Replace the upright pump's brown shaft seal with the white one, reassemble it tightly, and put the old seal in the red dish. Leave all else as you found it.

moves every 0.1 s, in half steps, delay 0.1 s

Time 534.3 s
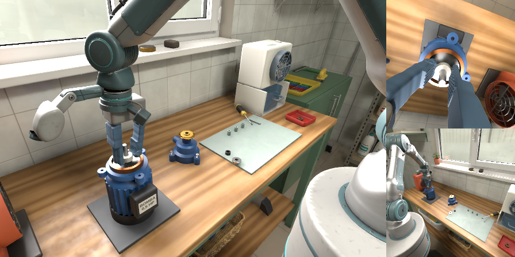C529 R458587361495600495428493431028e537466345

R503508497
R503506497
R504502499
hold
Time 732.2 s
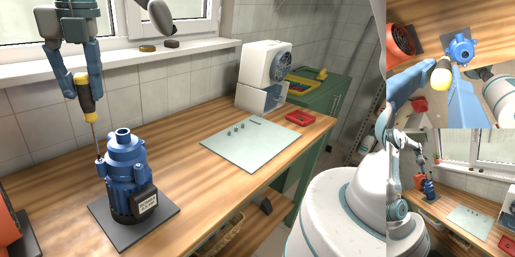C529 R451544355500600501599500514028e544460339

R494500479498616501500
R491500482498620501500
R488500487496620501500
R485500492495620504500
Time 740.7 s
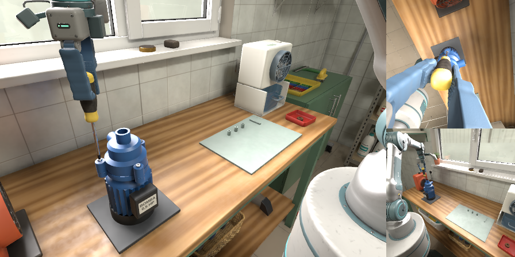C529 R448544360500600500487500599028e540463342

hold
R504492499501490502500
R499486498501474502500
R491486498500436500500
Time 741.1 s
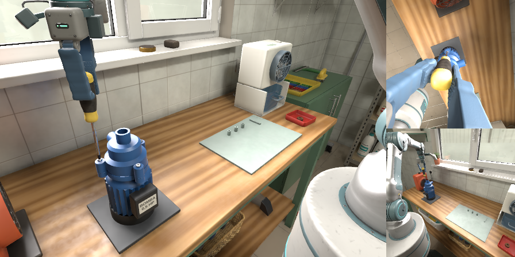C529 R448544360501600500485500599028e540463342

R484490496500400500500
R483496492500380500500
R486496487500378500500
R492496481500376500500
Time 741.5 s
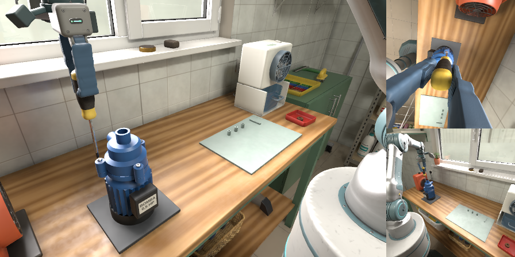C529 R444543359501600500430501571028e537465342

R496496480498378501500
R500498479498378501500
R505496480498378501500
R508496479500378500500
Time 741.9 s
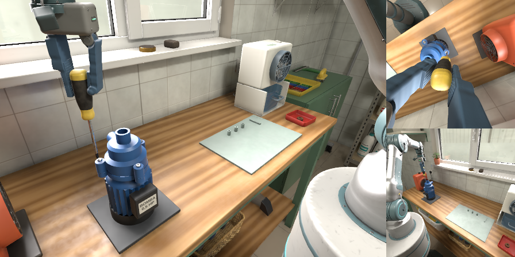C529 R442543356500600500400500490028e536466340

R513496481500378500500
R516496485500378500500
R519496488499376498500
R522496489499376498500
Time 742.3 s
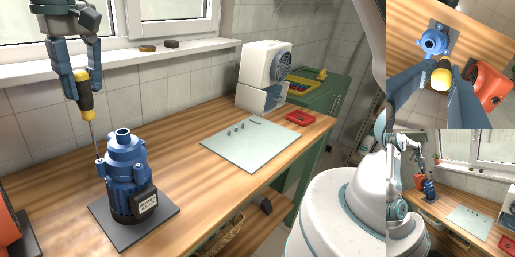C529 R444543352499600500445500416028e539464339

R523498493499376498500
R523496500500378500500
R523496506502378499500
R521496508502378499500
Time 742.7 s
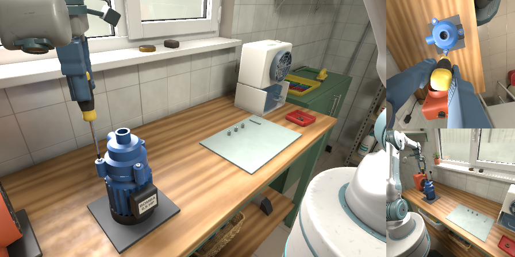C529 R448543351500600499531499405028e542461338

R518496511501376498500
R515498514501376498500
R511498516502378499500
R506498513502388501500
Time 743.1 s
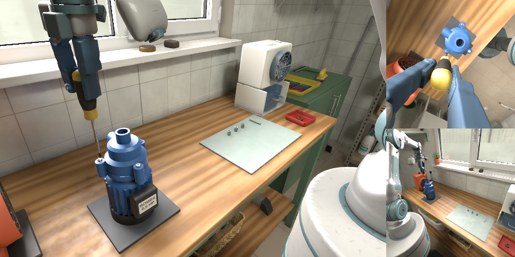C529 R451542353500600499594499465028e544460339

R503498510502404501500
R501500504502442499500
R501498502502478499500
hold
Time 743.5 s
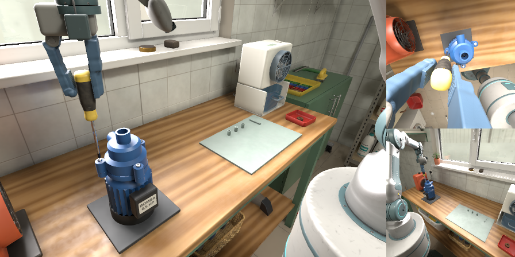C529 R451543356501600499595500531028e544460340

hold
R505502496
R503508497500502500500
R503506495500516500500
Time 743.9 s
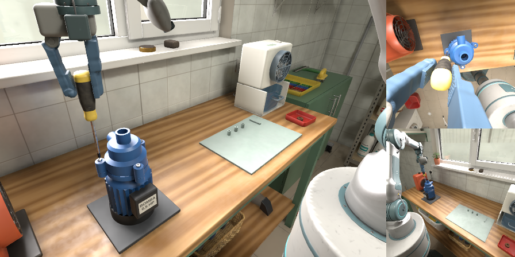C529 R451543356500600500595500532028e544460340

R503500491500536500500
R502500485500570500500
R501500481498600501500
R496500480498616501500
